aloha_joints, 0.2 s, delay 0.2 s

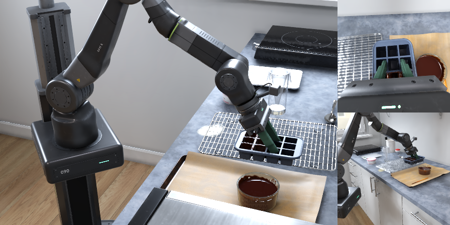R joints -48 41 78 -2 26 2, 555 448 104, 39 40 -83, 74 -67 2, 38. Torso joints 482. Camera 1534 -235 855, -82 32 -48, 38 92 -4
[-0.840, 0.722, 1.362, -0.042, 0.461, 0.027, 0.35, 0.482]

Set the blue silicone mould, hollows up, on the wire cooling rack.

[-1.008, 0.708, 1.457, -0.205, 0.392, 0.303, 0.26, 0.482]
